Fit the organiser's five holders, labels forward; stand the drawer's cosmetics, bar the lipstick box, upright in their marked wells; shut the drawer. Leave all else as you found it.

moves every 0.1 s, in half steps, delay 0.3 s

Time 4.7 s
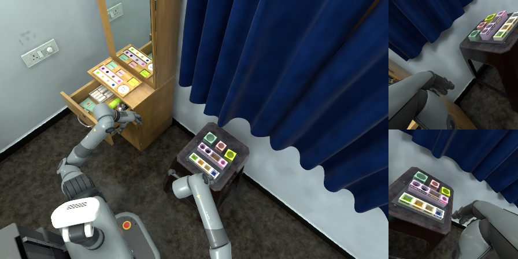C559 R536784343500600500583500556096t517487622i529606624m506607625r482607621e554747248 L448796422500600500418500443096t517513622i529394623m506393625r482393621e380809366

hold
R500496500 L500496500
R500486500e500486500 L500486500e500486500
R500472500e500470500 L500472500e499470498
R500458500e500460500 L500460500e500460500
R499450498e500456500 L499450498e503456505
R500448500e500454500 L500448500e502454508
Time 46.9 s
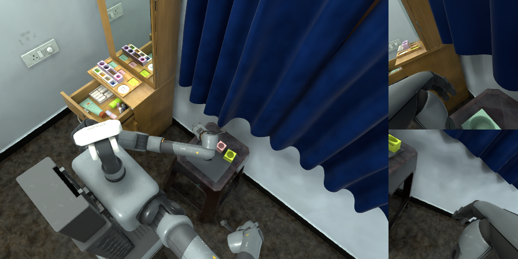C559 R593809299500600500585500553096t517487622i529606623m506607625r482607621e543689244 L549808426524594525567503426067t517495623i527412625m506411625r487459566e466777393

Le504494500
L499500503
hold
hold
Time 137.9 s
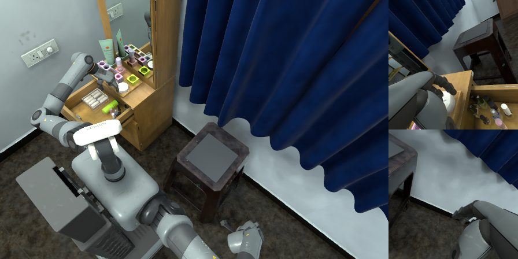C559 R593809299500600500585500553096t517487622i529606623m506607625r482607621e544689244 L408795479507600500400507504047t517497624i527410625m506457575r487460567e362756398

L455580486519526493500
L467582492521528492500
L481578494521528492500
L494570496519524493500e513518503
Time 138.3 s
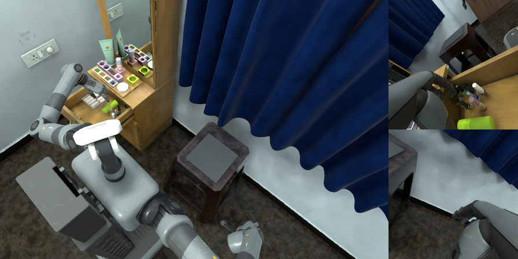C559 R593809299500600500585500553096t517487622i529606623m506607625r482607621e544689244 L397809474513598511403510523047t517497624i527410625m506457575r487460567e362760391

L505554497517522494500
L512536497513518496500
L513518498508510498500
L506506499
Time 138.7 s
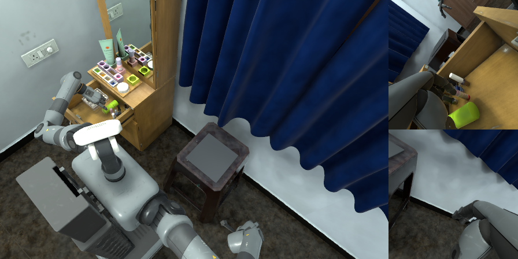C559 R593809299500600500585500553096t517487622i529606623m506607625r482607621e543689244 L395826473524594523411511545047t517497624i527410625m506457575r487460567e365766391

L502500499
L499500498500500500500
hold
L500498500
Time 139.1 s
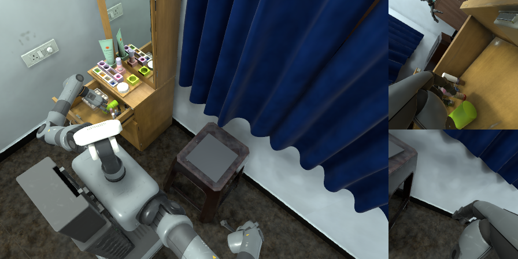C559 R593809299500600500585500553096t517487622i529606623m506607625r482607621e543689244 L396828473525593525414510549047t517497624i527410625m506457575r487460567e366768391

Lt500495500i500505500
Lt500489500i499511500
Lt500493500i500507500
Lt500496500m500500499r500500499
Lt500501500i500501500m500499500r500501500
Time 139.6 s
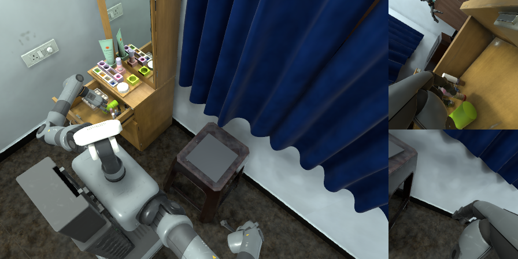C559 R593809299500600500585500553096t517487622i529606623m506607625r482607621e543689244 L396828473526593525414510549041t517493624i527415625m506457575r487460567e366767391

Lt500498500i500504500r500501500
Lt500497500m500500501r500500501
hold
Lt500498500i500503500r500499500
Lt500493500i499509499m500500497r500500498
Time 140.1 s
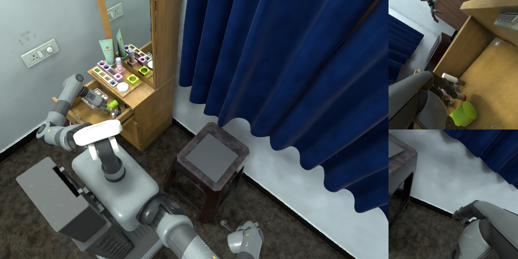C559 R593809299500600500585500553096t517487622i529606623m506607625r482607621e543689244 L396828473526593525414510549033t517488624i526421625m506456575r487460567e366767391

L501508502t499500500i500501500m500500499r500500499
L505520502t499500500i500497500
L508526503499502498500t500502500m500500502r500500501
L509528505m500500501
L507526505
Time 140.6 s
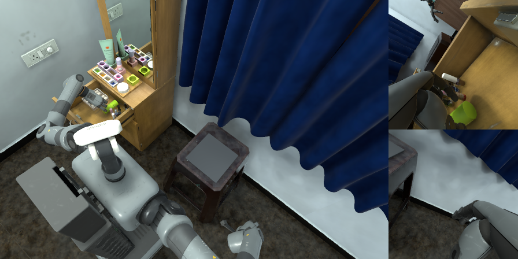C559 R593809299500600500585500553096t517487622i529606623m506607625r482607621e543689244 L396829473526593525414510549026t517484624i526426625m506456574r487460566e367768391

L505522506
L504514505
hold
hold
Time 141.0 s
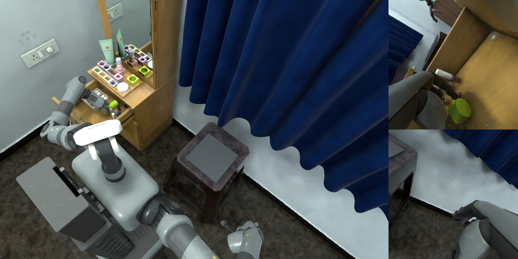C559 R593809299500600500585500553096t517487622i529606623m506607625r482607621e543689244 L398835474527593524414511550030t517485624i526422625m506456575r487460567e369770393

hold
Lt500494500i500505500
hold
Li500505500
Lt500496500i500505500
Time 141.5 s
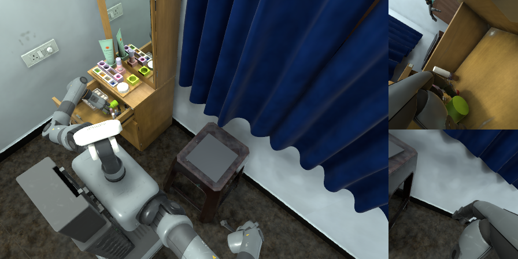C559 R593809299500600500585500553096t517487622i529606623m506607625r482607621e543689244 L398837475526593524414511550030t517485624i526422625m506456575r487460567e370770394

Lt500496500i500505500
Lt500501500i500501500
Lt501494499i500506499m500500499r500500499
Lt501487497i499513497m500500497r500500497
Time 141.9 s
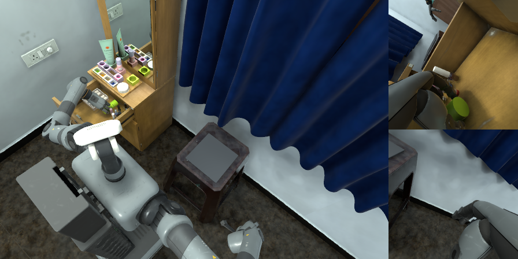C559 R593809299500600500585500553096t517487622i529606623m506607625r482607621e543689244 L398836475526593524414511550021t517480624i526428625m506456575r487460567e370770394

Lt502481496i499517495
Lm500500497r500500497
Lt503481496i499518495m500500497r500500497
Lm500500497r500500497
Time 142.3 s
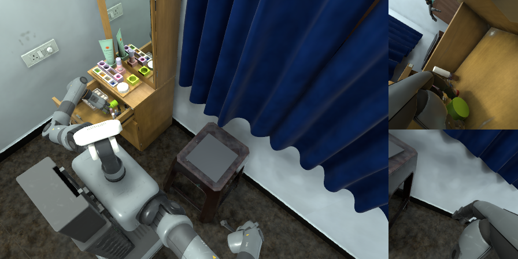C559 R593809299500600500585500553096t517487622i529606623m506607625r482607621e543689244 L398837475526593524414511550019t516478623i526430625m506456573r487460564e370770394

L499496503499498498500m500500497r500500497
L498486505494494496500m500500497r500500497
L495474507488488495500
L490466507485484492500m500500497r500499497
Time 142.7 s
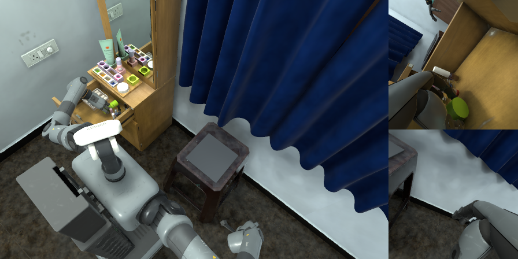C559 R593809299500600500585500553096t517487622i529606623m506607625r482607621e543689244 L398836475527593524414512549018t516478623i526430625m506456569r487460561e370770394

L487462502481480489500
L487456497479478488500
L488454493476476487500m500499498r500499499
L488454490476476487500
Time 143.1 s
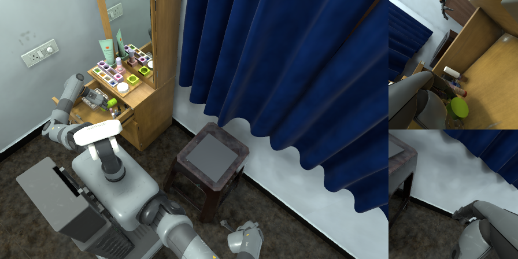C559 R593809299500600500585500553096t517487622i529606623m506607625r482607621e543689244 L397830476530594517410522537018t516478623i526430625m506456566r487459558e370769395

L489456487476476487500
L491454487478474486500
L494452487478474486500
L497452488476476487500e482490478
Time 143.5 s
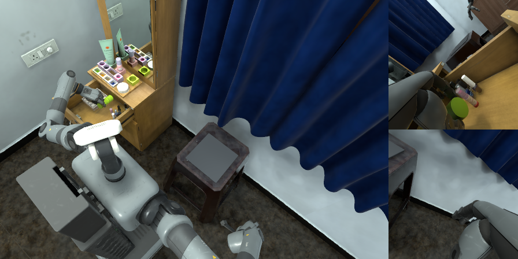C559 R593809299500600500585500553096t517487622i529606623m506607625r482607621e543689244 L395821474535593508408534518019t516478623i526430625m506455564r487458557e368767394

L498452492476476487500e483488479
L499450494476476487500
L502452495475476486500
L505452497477476485500
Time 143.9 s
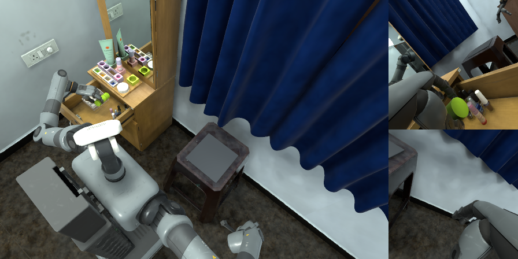C559 R593809299500600500585500553096t517487622i529606623m506607625r482607621e544689244 L394809471545590498411544490019t516478623i526430625m506455564r487458557e363765387

L507452501478474486500t505481496r500499500
L508450503476474487500
L512450505476476487500
L515452508476476487500e489490481
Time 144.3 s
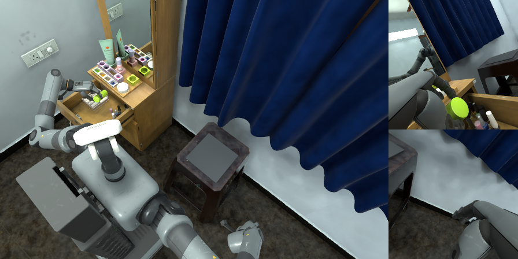C559 R593809299500600500585500553096t517487622i529606623m506607625r482607621e544689244 L395798470554584492420549465019t516478623i526430625m506455564r487458557e361765382

L520454513478476486500e488488484
L520454514478474486500
L524456517476474487500
L526458521476476487500
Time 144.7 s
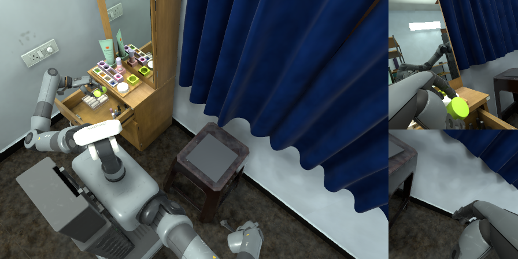C559 R593809299500600500585500553096t517487622i529606623m506607625r482607621e543689244 L399787472564576489433547443019t517478624i526430625m506455564r486457557e358762378

L529460523478476486500
L533462526478474486500
L536464529476474487500
L537466531476476487500
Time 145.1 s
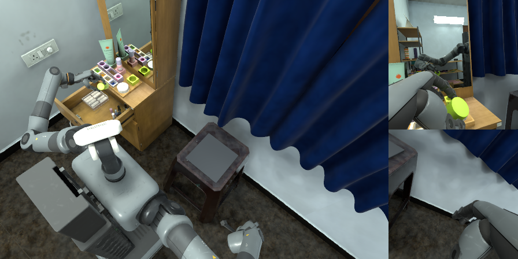C559 R593809299500600500585500553096t517487622i529606623m506607625r482607621e543689244 L405778477573567489451541423019t517478624i526430625m506455564r486457557e357760376

L541472533478474486500e487472511
L544476536478474486500
L545480538476474487500
L548484539476474487500
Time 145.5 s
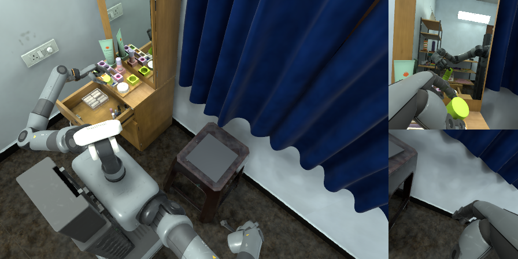C559 R593809299500600500585500553096t517487622i529606623m506607625r482607621e543689244 L413770484581558493470530409019t517478624i526430625m506455564r486457557e355756378

L550490542476474487500
L550496542476474487500e492434542
L552504542476474487500e494410552
L551512540476474487500e505390564
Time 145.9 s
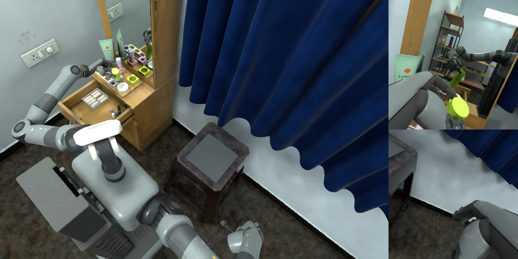C559 R593809299500600500585500553096t517487622i529606623m506607625r482607621e543689244 L424766493587549499491514401019t517478624i526430625m506455564r486457557e352746384

L544518536477474489500e522364572
L538526528479476488500e541358578
L533532517481482489500
L520530513486484494500
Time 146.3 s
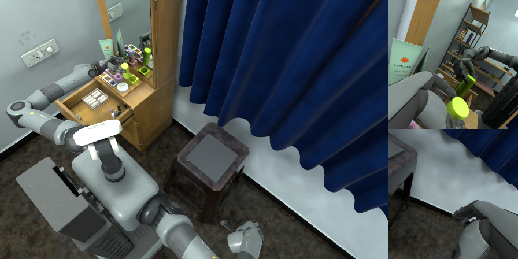C559 R593809299500600500585500553096t517487622i529606623m506607625r482607621e543689244 L434768502591541508510497401019t517478624i526430625m506455564r486457557e353724397

L508520507492490497500
L501508502497496499500
hold
hold
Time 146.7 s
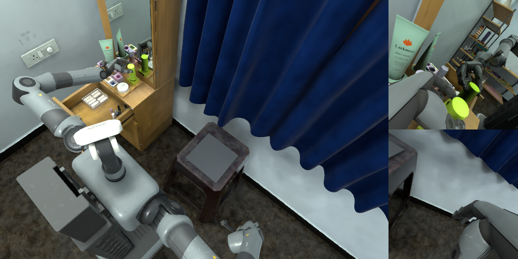C559 R593809299500600500585500553096t517487622i529606623m506607625r482607621e543689243 L439773505592537514521485403019t517478624i526430625m506455564r486457557e361709407

hold
L496498506498500501500
L492498511496500502500
L495502507
L499510503
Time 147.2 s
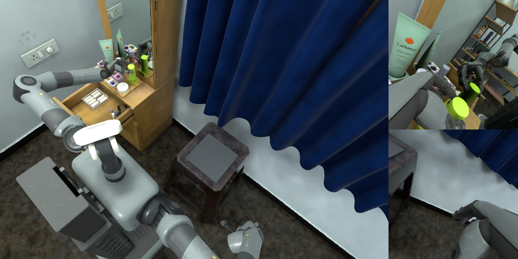C559 R593809299500600500585500553096t517487622i529606623m506607625r482607621e544689244 L439773505592537514521485403019t517478624i526430625m506455564r486457557e361709407

L498512501t502481495
L498512501
L498514501
L500516500
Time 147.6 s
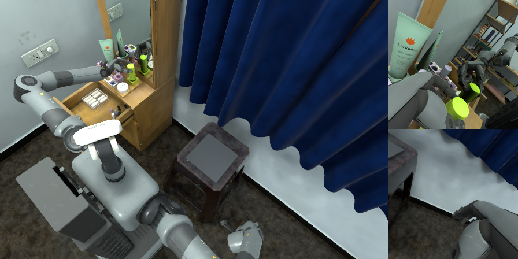C559 R593809299500600500585500553096t517487622i529606623m506607625r482607621e544689244 L438775506592538514521484404019t517478624i526430625m506455564r486457557e362710408

L500518500
L500518500
L500518500
L500516500
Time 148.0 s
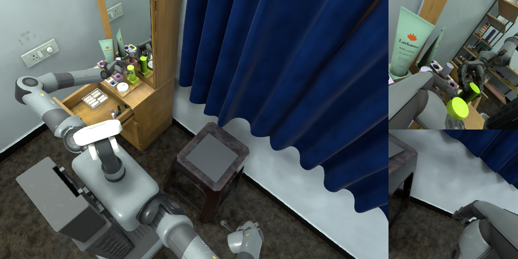C559 R593809299500600500585500553096t517487622i529606623m506607625r482607621e544689244 L438778506592538514521484404018t516477623i526430625m506455564r486457557e361713408

hold
L500502500t505482496
hold
hold
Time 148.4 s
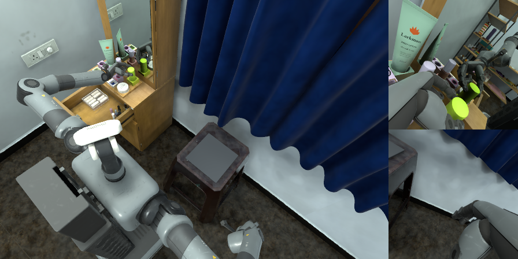C559 R593809299500600500585500553096t517487622i529606623m506607625r482607621e543689244 L438781506592538514521484404018t516477623i526430625m506455564r486457557e361715409

hold
hold
Lt502489498i499511498
Lt500498500i500502500
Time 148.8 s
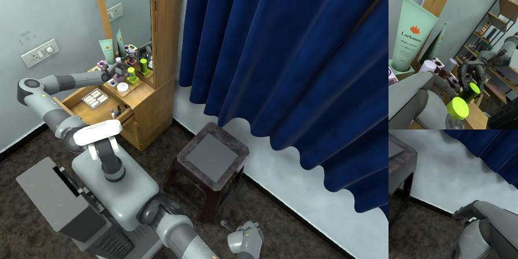C559 R593809299500600500585500553096t517487622i529606623m506607625r482607621e544689244 L438782506592538514521484404019t517477624i526430625m506455564r486457557e361716409

Lt500501500i500499500
Lt500502500i500499500
Lt500502500i500498500
Lt500502500i500498500
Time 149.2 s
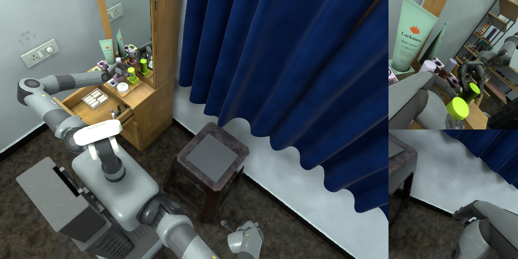C559 R593809299500600500585500553096t517487622i529606623m506607625r482607621e544689244 L438782506592538514521484404021t516479624i526428625m506455564r486457557e361716409

Lt501506500i501495500m500501503r500501503
Lt501505500m500501507r500501505
Lm500502507r500501505
Lt500501500m500500506r500501505
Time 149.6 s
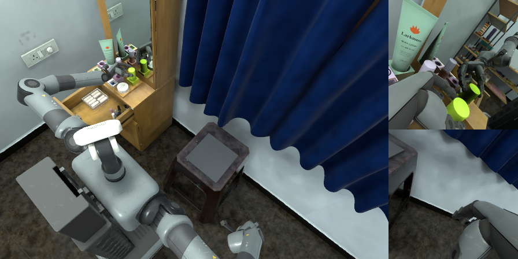C559 R593809299500600500585500553096t517487622i529606623m506607625r482607621e544689244 L438782506592538514521484404024t516481624i526426625m506455564r486457557e361716409

L496494500m500500505r500501505
L486478498r500501504
L479466497
L476460496503504501500
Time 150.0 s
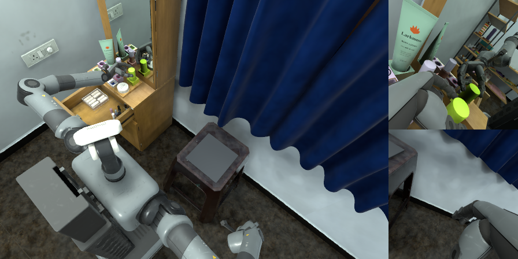C559 R593809299500600500585500553096t517487622i529606623m506607625r482607621e544689244 L438781506592538514521484404029t517485624i526422625m506457572r487459563e361716409

L476462496509508505500
L475470494518514509500r500500501e473548462
L477482489524520513500e475574459
L481494485527524514500e481588461
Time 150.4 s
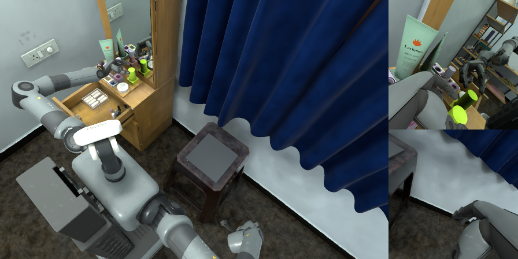C559 R593809299500600500585500553096t517487622i529606623m506607625r482607621e544689244 L433774506592538513520486403029t517485624i526422625m506457574r487459566e358715405

L482504482528524515500e491594464
L486512480526524516500e499590467
L487516478525524514500e506576475
L486518476527524514500
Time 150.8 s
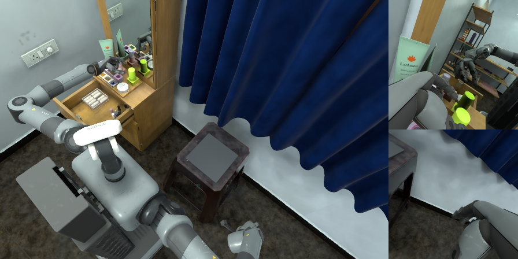C559 R593809299500600500585500553096t517487622i529606623m506607625r482607621e543689244 L428772503589545507505504400029t517485624i526422625m506457575r487459567e353728396

L484518477528524515500
L484520477526524516500
L485522474526524516500
L485522474528522515500
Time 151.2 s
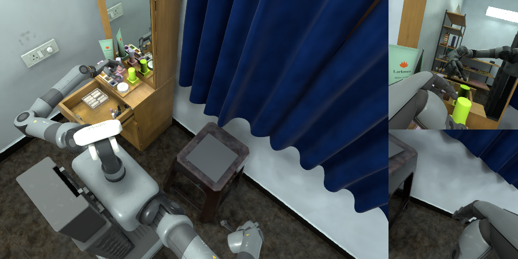C559 R593809299500600500585500553096t517487622i529606623m506607625r482607621e543689244 L425776497583556500483525405029t517485624i526422625m506457575r487459567e355749389

L485522474527522514500
L485524474525524514500
L486524476526524516500
L486524476526524516500e505510496
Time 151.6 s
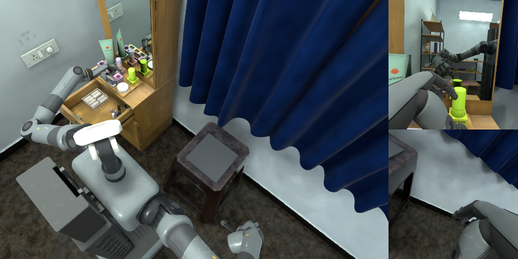C559 R593809299500600500585500553096t517487622i529606623m506607625r482607621e543689244 L422782491576566499464540416029t517485624i526422625m506457575r487459567e357757385

L486524476526524516500
L486524476526524516500
L487524478525524514500
L488524479525524514500
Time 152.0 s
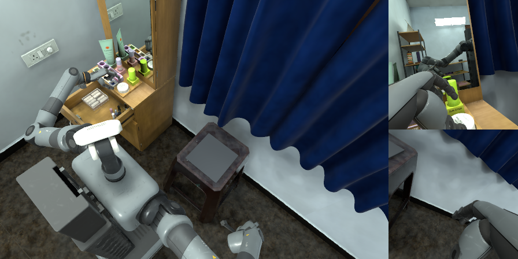C559 R593809299500600500585500553096t517487622i529606623m506607625r482607621e543689244 L419786486568574499446549431029t517485624i526422625m506457575r487459567e359760384

L488524479526522516500
L490524480526522516500
L493524481526524516500
L494526483526524516500
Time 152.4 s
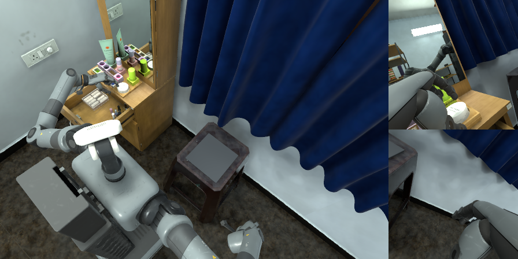C559 R593809299500600500585500553096t517487622i529606623m506607625r482607621e543689244 L415793481558582504428553455029t517485624i526422625m506457575r487459567e360763383

L493528486525524514500e500498500
L496528487525524514500
L497528488526522516500
L499528489526522516500
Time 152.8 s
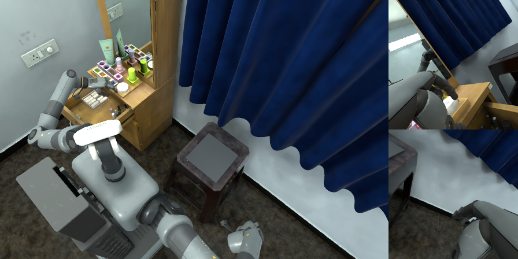C559 R593809299500600500585500553096t517487622i529606623m506607625r482607621e543689244 L413799477549586511416550480029t517485624i526422625m506457575r487459567e361764383

L502530490526524516500
L504532494526524516500
L506534495525524514500
L509536496525522514500
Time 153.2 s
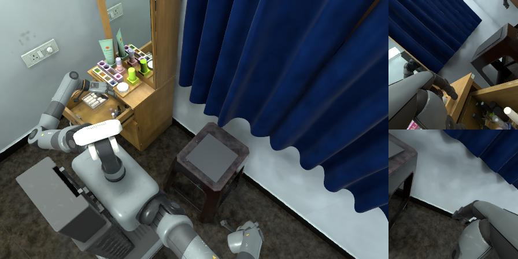C559 R593809299500600500585500553096t517487622i529606623m506607625r482607621e544689244 L413805475541589521409541504029t517485624i526422625m506457575r487459567e361765383

L507540496526522516500
L510542497525522514500
L510540497522520514500
L508534498519516511500e501500502
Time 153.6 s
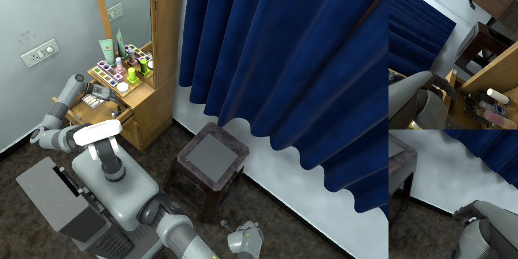C559 R593809299500600500585500553096t517487622i529606623m506607625r482607621e544689244 L414813475536588531408527528029t517485624i526422625m506457575r487459567e363766384

L504524498512510507500
L500512500
hold
L500500500500500500500
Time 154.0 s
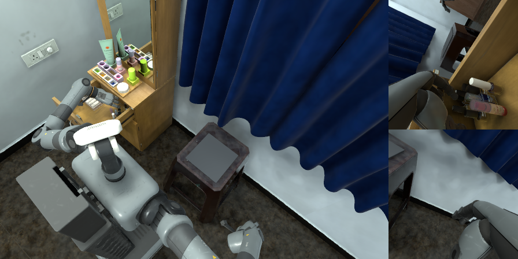C559 R593809299500600500585500553096t517487622i529606623m506607625r482607621e544689244 L416820475533586538410516541029t517485624i526422625m506457575r487459567e364767384

hold
Lt500495500i500505500
Lt500490500i499511500
Lt500496499i500505499
Lt500500499i500502500
Lt500497500i500503500
